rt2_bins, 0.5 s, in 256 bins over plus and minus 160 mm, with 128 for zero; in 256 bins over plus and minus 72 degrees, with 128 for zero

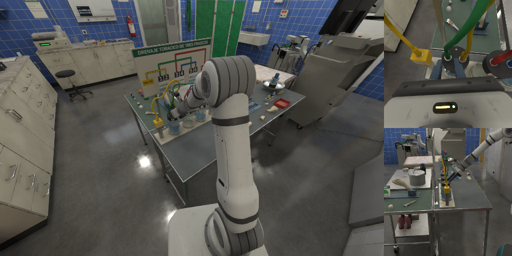R 675 174 193, 57 48 -67, 64 -77 0, 28. Base. Camera 6 139 700, 72 -10 -69, -14 -99 0

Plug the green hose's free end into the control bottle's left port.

0 67 77 151 128 128 128 190 128 128 128
